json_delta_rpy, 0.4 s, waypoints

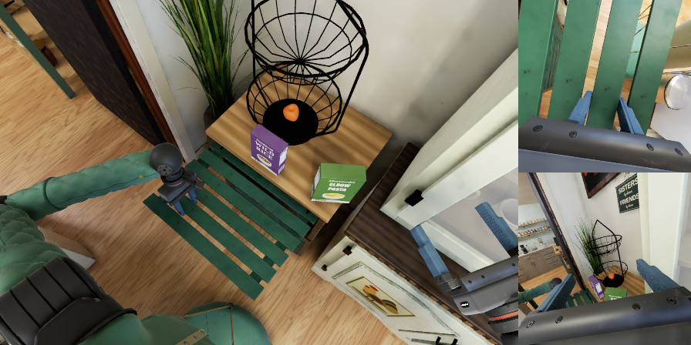R 573 -174 1256, 53 84 -7, 84 -54 -2, 110. L 383 355 791, -17 -28 -94, -98 0 18, 44. Camera 278 -24 1731, 33 27 -91, 63 -78 0

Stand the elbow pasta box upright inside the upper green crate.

{"right": {"position": {"x": 0.3, "y": -0.7, "z": -0.9}, "rotation": {"roll": 0.1, "pitch": -0.1, "yaw": 0.0}}, "left": {"position": {"x": 1.7, "y": -0.8, "z": 2.5}, "rotation": {"roll": -0.1, "pitch": 0.0, "yaw": 0.0}, "grip": 0.54}}
